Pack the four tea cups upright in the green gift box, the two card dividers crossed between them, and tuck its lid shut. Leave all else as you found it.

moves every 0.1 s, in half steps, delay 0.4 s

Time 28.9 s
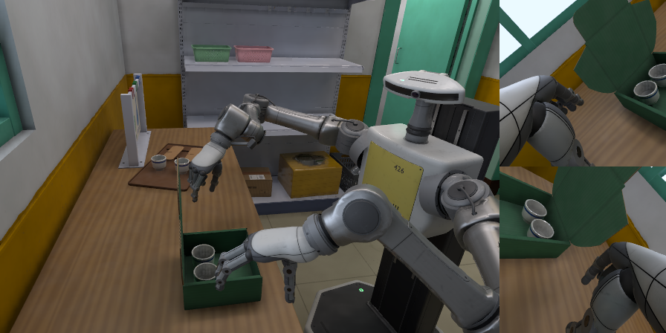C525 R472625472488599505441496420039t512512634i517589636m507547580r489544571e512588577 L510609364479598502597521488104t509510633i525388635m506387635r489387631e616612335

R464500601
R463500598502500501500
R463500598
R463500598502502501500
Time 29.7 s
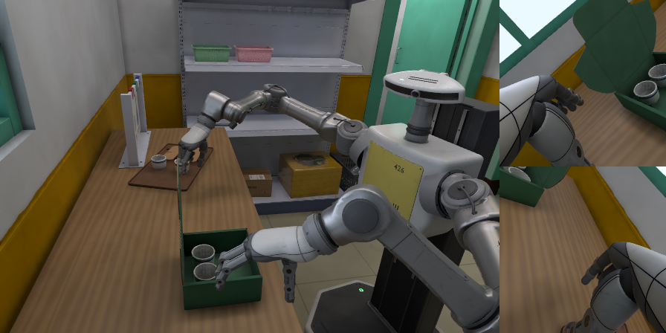C525 R456625516488599505440497420039t512512634i517589636m507547580r489544571e531584603 L509609364479598502597521488104t509510633i525388635m506387635r489387631e616612335

R466508595504500501500
R469510588505502504500
R479514562
R489514537
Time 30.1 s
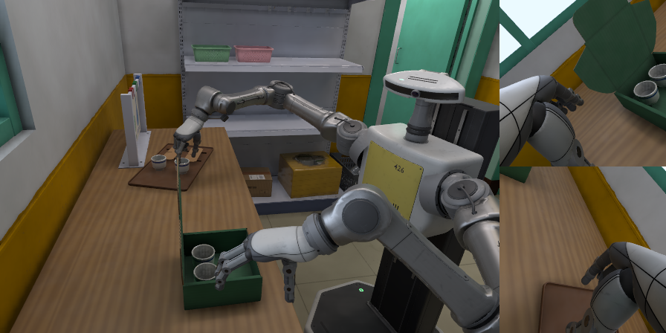C525 R448626538487599507440498420039t512512634i517589636m507547580r489544571e538582609 L509609364479598502597521488104t509510633i525388635m506387635r489387631e616612335

R496508518503500500500
hold
hold
hold
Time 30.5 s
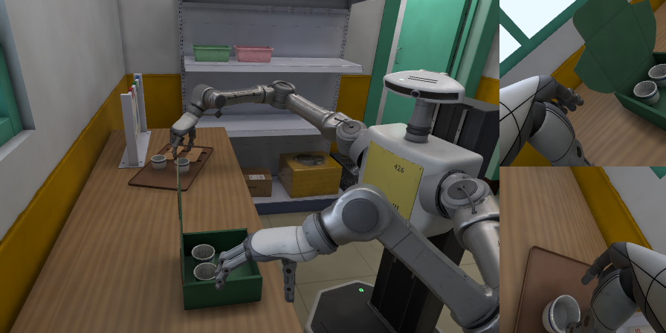C525 R441629556486599509440499420039t512512634i517589636m507547580r489544571e540582611 L509609364479598502597521488104t509510633i525388635m506387635r489387631e616612335

hold
R502498497
R504496495
hold
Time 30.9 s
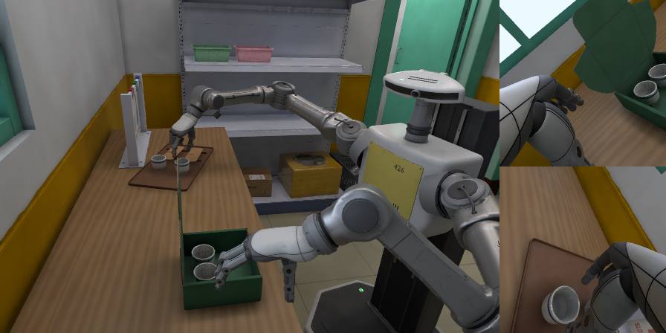C525 R440630559486599510440500420039t512512634i517589636m507547580r489544571e540583611 L509609364479598502597521488104t509510633i525388635m506387635r489387631e616612335

hold
hold
R503510500t500498500i500503500
R503524500
R501538498t500498500
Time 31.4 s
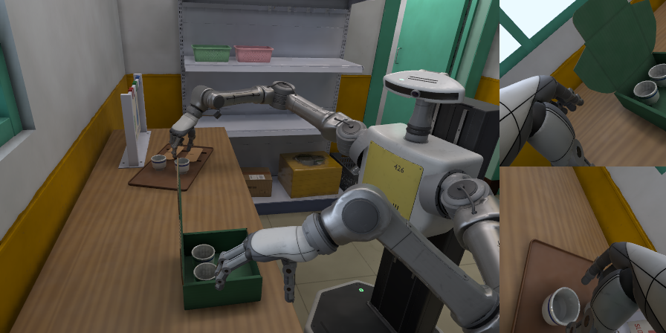C525 R440630558486599510440500420039t512512634i517589636m507547580r489544571e540583611 L509609364479598502597521488104t509510633i525388635m506387635r489387631e616612335

R501544498
R503540500t500499500
R503530500
R503514500
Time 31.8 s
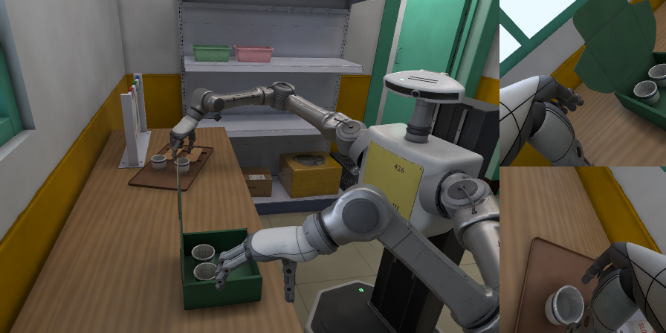C525 R440634558486599510440500420042t512511634i517592636m507547580r489544571e540583611 L509609364479598502597521488104t509510633i525388635m506387635r489387631e616612335

hold
hold
hold
Rt500501500i499498500
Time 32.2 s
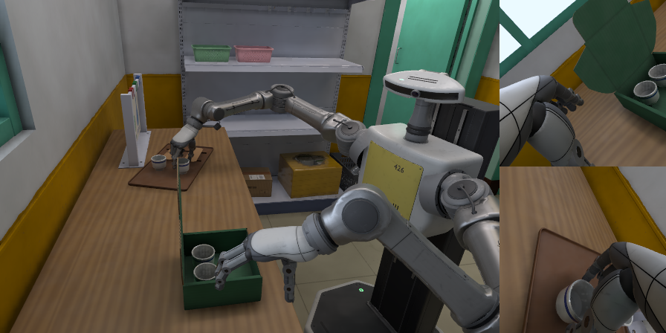C525 R440642558486599510440500420043t512510634i517592636m507547580r489544571e540586611 L509609364479598502597521488104t509510633i525388635m506387635r489387631e616612335

R502500501t501505500i500494500
Rt501508500i500491500
Rt501509500i500489500
R501496498t502509500i500495500
R501492498t499500500
R503480500t500504500i501493499m500500498r500500498
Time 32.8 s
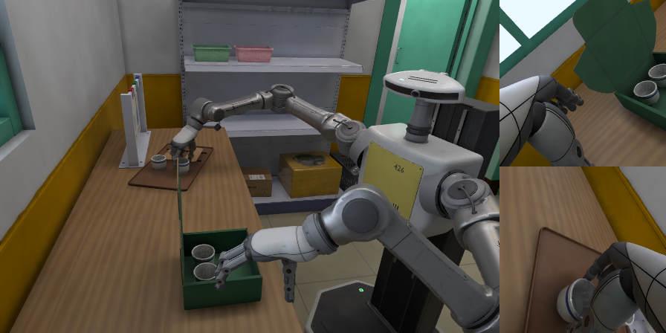C525 R440642558486599510440500420039t512512634i516588636m507547580r489544571e540586612 L509609364479598502597521488104t509510633i525388635m506387635r489387631e616612335

R505464497t500508499i502488498m500500496r500500497
R510448480t500510499r500500497
R518438458t501513498i501489498m500500497r500500497e495480491
R529448431t501513498m500500497r500500497
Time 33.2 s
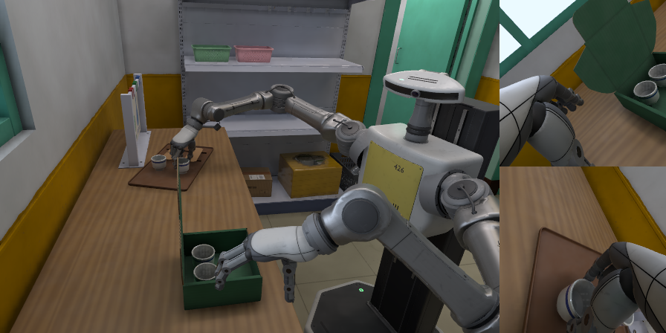C525 R440642558486599510440500420035t513515634i516585636m507547580r489544571e540586611 L509609364479598502597521488104t509510633i525388635m506387635r489387631e616612335

R536462412500498500500t501513499m500500497r500500497
R541476402t500512499m500500497r500500497
R542482401t500512499i500488499m500500497r500501497
R541484400t501512499m500500497r500501497
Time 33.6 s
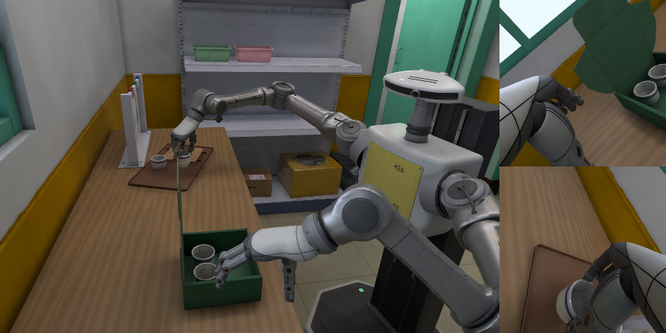C525 R443631552486598510439500420034t513515634i517583635m507547576r489544568e540583611 L509609364479598502597521488104t509510633i525388635m506387635r489387631e616612335

R542486398t501512499m500500497r500501497
R543488399t501512498m500501497
R542490401500498500500t501512498r500501498e459504458
R542490401t501512498e455502450
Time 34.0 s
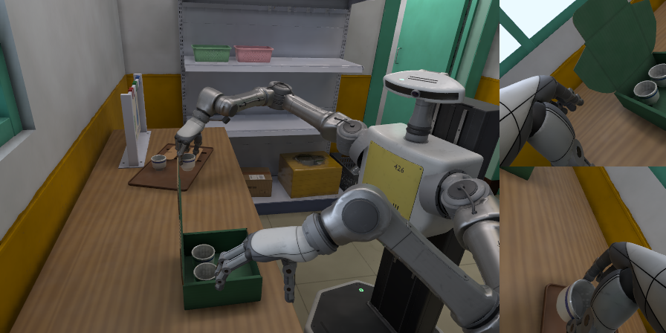C525 R451626530486598511440500420034t513515634i516583635m507547572r489544564e536582608 L509609364479598502597521488104t509510633i525388635m506387635r489387631e616612335

R543488399498498499500t500512499m500501499r500502499e454508446
R543490399t500512499e453508440
R542490401t500512499e453504433
R541490402499498502500t500512499
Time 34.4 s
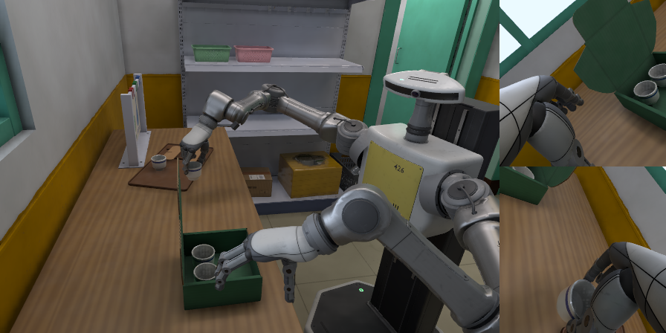C525 R460624508486598511441500420034t513515634i516583636m507548568r489545561e528584600 L509609364479598502597521488104t509510633i525388635m506387635r489387631e615612335

R542490401t500512499
R542490401t500512499
R542492401t500512499
R542490401500498500500t500512499
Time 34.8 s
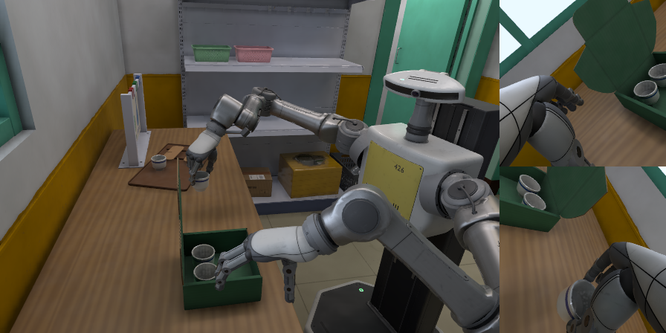C525 R469622486486599510441500419035t513515634i516583636m507549568r489547560e518584587 L509609364479598502597521488104t509510633i525388635m506387635r489387631e616612335

R542490401t500512499e473494405
R541492402t500512498e478492404
R541492402t500512498e484492401
R542492401497498500500t500512498
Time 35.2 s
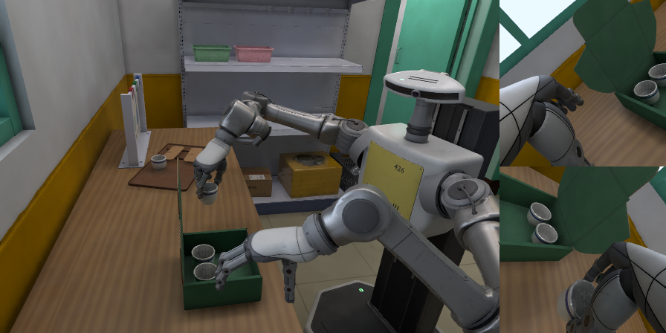C525 R477621464486599510442500419035t513515634i516583636m507549568r489547560e510585570 L509609364479598502597521488104t509510633i525388635m506387635r489387631e616612335

R542494401t500512499
R541496402499498502500t500512499
R541498402t500512499i502488498
R538502406t500512499
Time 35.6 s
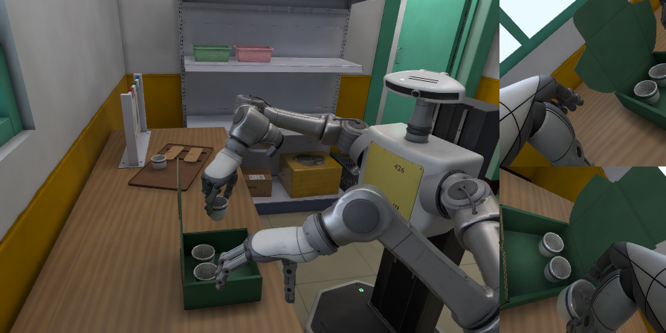C525 R486619442486599510442501418035t513515634i516583636m507549568r489547560e505583549 L510609364479598502597521488104t509510633i525388635m506387635r489387631e616612335

R537508414499498502500t500512499e515500413
R527512440t500512499
R514514466t500513499i501489499
R505510487t500513499
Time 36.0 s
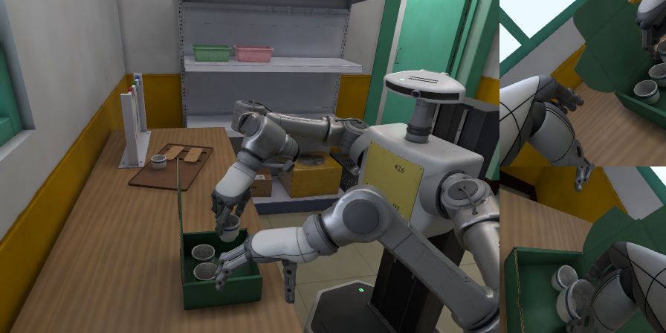C525 R495619419486598510443500418035t513515634i516583636m507549568r489547560e505582526 L510610364479598502597521488104t509510633i525388635m506387635r489387631e616612335

Rt500513499
Rt500512499
Rt500512499i500488498
Rt500512499
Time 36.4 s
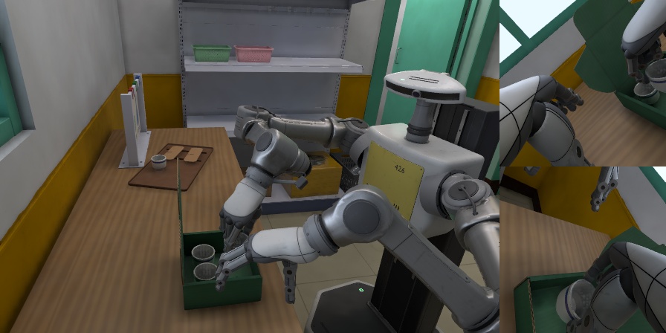C525 R499622407485598510444500417035t513515634i517583636m507549568r489547560e507583512 L510610364479598502597521488104t509510633i525388635m506387635r489387631e616612335

Rt500512499
R501498506t500512498
R499498507t500513498
Rt500513498
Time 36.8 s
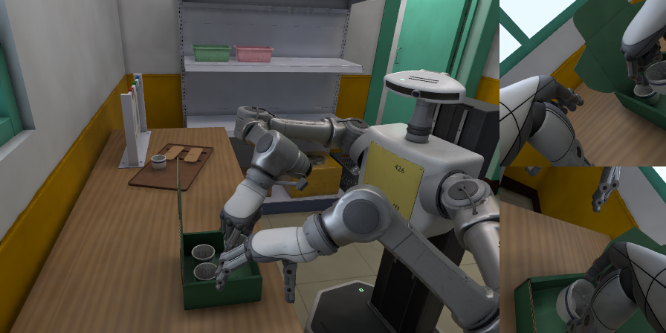C525 R499622407485598510444500417034t513515634i517583636m507549568r489547560e507583511 L510609364479598502597521488104t509510633i525388635m506387635r489387631e616612335

Rt500512499
Rt500512499
Rt500512499
R502504504t500513499
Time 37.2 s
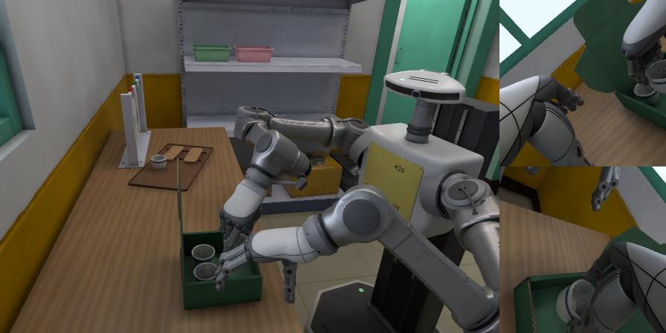C525 R499622407485598510444500417035t513515634i516583636m507549568r489547560e507583512 L510610364479598502597521488104t509510633i525388635m506387635r489387631e616612335

R503518502t500513499
R502536501t500513499
R502558501t500512498
R503568502t500512498
R502562504t500512498
R502548504t500512499
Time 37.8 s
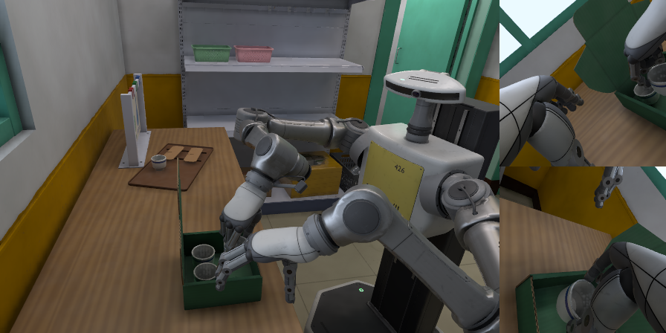C525 R499625407485598510444500417035t513515634i516583636m507549568r489547560e507585512 L510609364479598502597521488104t509510633i525388635m506387635r489387631e616612335

R502532501t500512499
R502516501t500512499
Rt500513499e500498500
Rt500513499
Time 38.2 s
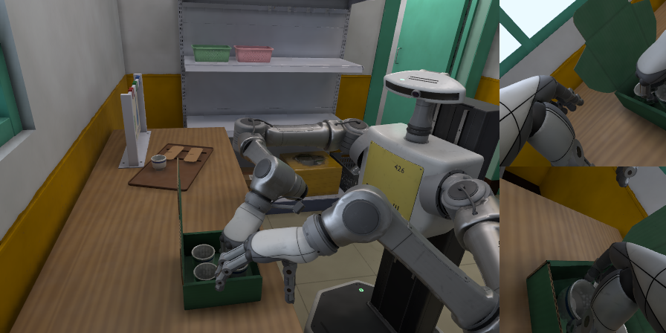C525 R499639407485598510444500417035t513515634i516583636m507549568r489547560e506593512 L509610364479598502597521488104t509510633i525388635m506387635r489387631e616612335

Rt500513499
Rt500512499
Rt500507499i501494499
R500500503t500501500i500499500
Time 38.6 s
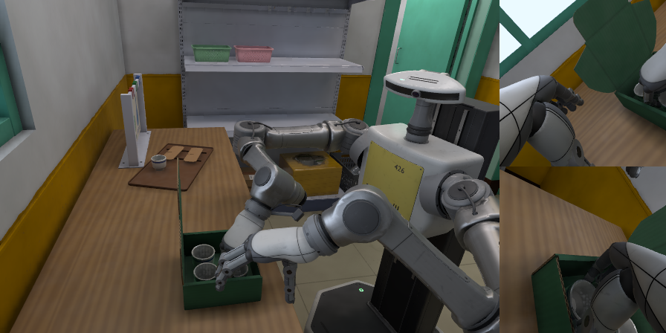C525 R499643407485598510444500417035t513515634i516583636m507549568r489547560e506596512 L510610364479598502597521488104t509510633i525388635m506387635r489387631e616612335

Rt500499500i500501500
R502498501
R502490501t500499500i500501500
R500474503t500499500
R499454507t499497500i500503500
R496438518t499497500
R486436540t500498500i500503500m500499502r500499502
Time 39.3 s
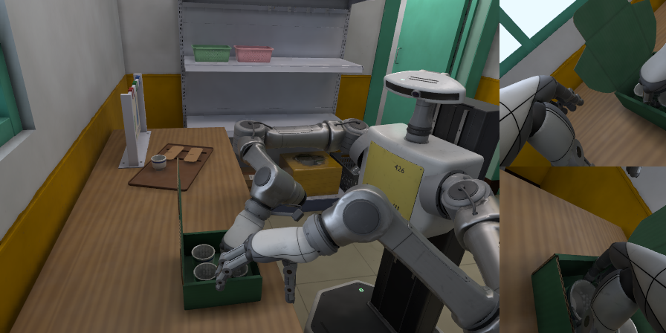C525 R499643407485598510444500417037t512513634i516585636m507549568r489547560e506596512 L510610364479598502597521488104t509510633i525388635m506387635r489387631e616612335

R473452573500502500500t500501500i500502500m500499506r500498505
R460470596t500502500r500499506e488486587
R455482602498502499500m500500507r500499506e491492599
R454486604m500500506r500499506e496496599
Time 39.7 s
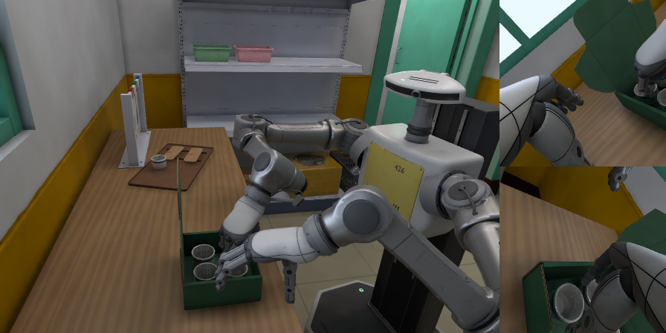C525 R498632410485598509444499417041t512510634i516587636m507549568r489547560e506591514 L510610364479598502597521488104t509510633i525388635m506387635r489387631e616612335

R453490603501502498500m500500506e502500595
R451494601r500499503e507500595
R449496600500502500500
R449496600
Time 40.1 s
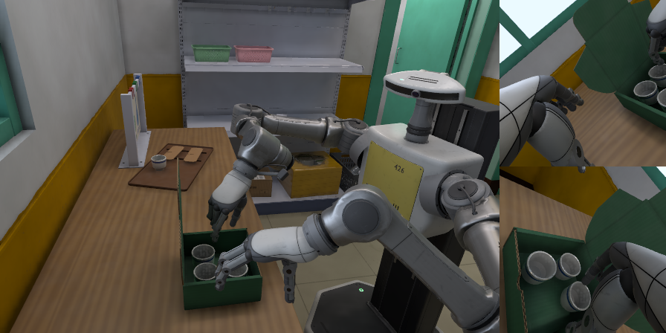C525 R490626430485599508443498418040t512512634i516589636m507548575r489545567e503587532 L509610364479598502597521488104t509510633i525388635m506387635r489387631e616612335

R448498602
R447498600500502500500
R445500599
R446500598e530492569
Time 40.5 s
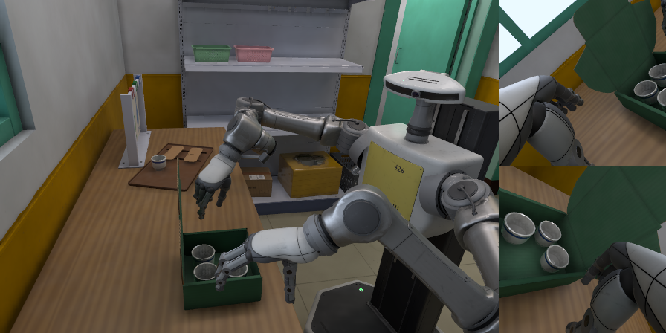C525 R479625451485599509442498419040t512512634i516589636m507548580r489544571e505587554 L510609364479598502597521488104t509510633i525388635m506387635r489387631e616612335

R446500598503502500500
R445500596
R445500596500502500500
R445500596
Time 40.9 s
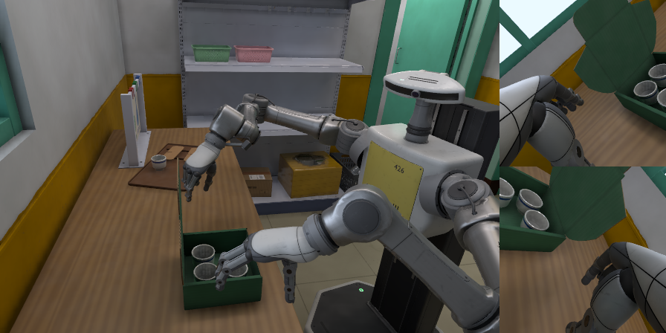C525 R467625473486599508441498419040t512512634i516589636m507548580r489544571e511588573 L509609364479598502597521488104t509510633i525388635m506387635r489387631e616612335

R445502596
R445502596
R445500596500502500500e520494526
R445500596
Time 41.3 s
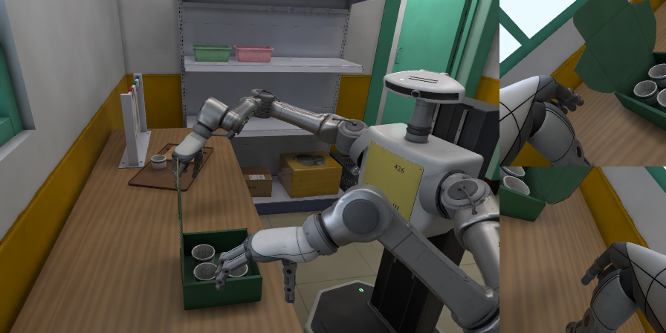C525 R455626495486599509440499420040t512512634i516589636m507548580r489544571e518586587 L509609364479598502597521488104t509510633i525388635m506387635r489387631e616612335

R446498595502502501500
R446500598
R446502598
R447500596
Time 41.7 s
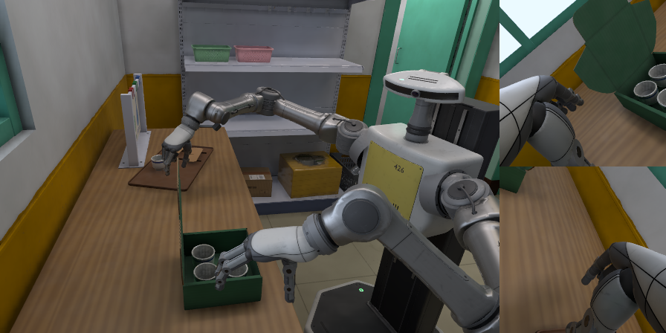C525 R442626516486599509440499420040t512512634i516589636m507548580r489544571e523586595 L509609364479598502597521488104t509510633i525388635m506387635r489387631e616612335

R449500597
R450502596502502501500e488504486
R452504594
R460506580
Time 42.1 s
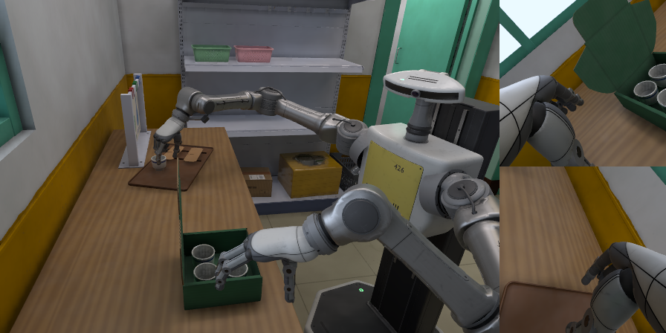C525 R430627537486599509439499420040t512512634i516589636m507548580r489544571e526586598 L509609364479598502597521488104t509510633i525388635m506387635r489387631e616612335

R474510556
R487510530
R497504510503502500500
hold
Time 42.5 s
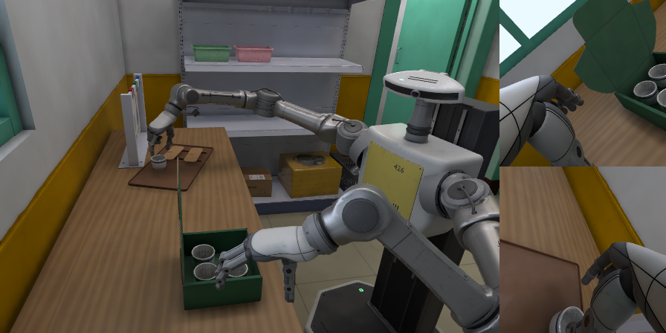C525 R418628558486599509439499421040t512512634i516589636m507548580r489544571e524588596 L509609364479598502597521488104t509510633i525388635m506387635r489387631e616612335

R504496498502500501500
hold
hold
hold
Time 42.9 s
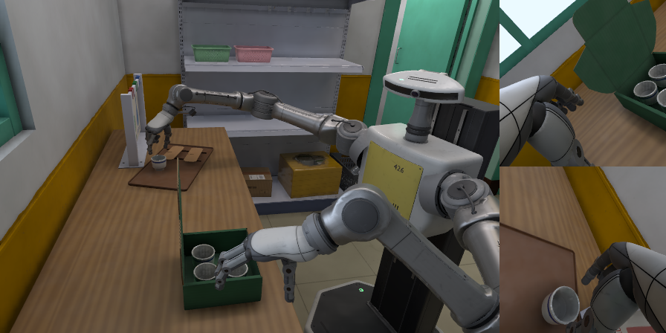C525 R415630564487599510438500421040t512512634i516589636m507548580r489544571e522589593 L509609364479598502597521488104t509510633i525388635m506387635r489387631e616612335

hold
R502496497
R504496495
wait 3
R503510500t500498500i500503500
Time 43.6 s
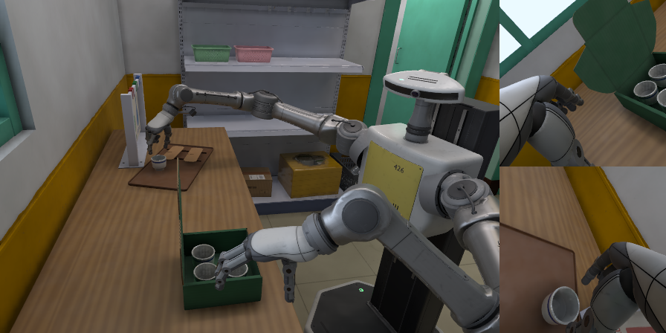C525 R416630564486598511439500421040t512512634i516589636m507548580r489544571e522589593 L509609364479598502597521488104t509510633i525388635m506387635r489387631e616612335

R503524500
R503538500
R503542500
R503538500t500499500
